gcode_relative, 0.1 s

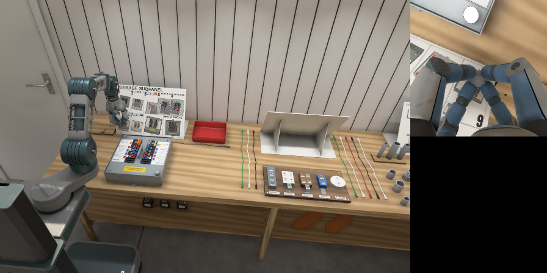R 643 -97 920, 2 -4 -100, 39 92 -3, 16, tips 0 -18 156, 18 0 156, 0 17 156, -18 0 156. Base. Camera -635 -696 1939, 76 6 -65, 9 -100 1

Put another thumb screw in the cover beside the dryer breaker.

G91 G1 X-6.0 Y-23.7 Z-0.1 A-0.2 B-0.3 C4.7 S1.7
M100 (index) -1.2 0.0 -0.9
M100 (middle) 0.0 -0.4 -1.0
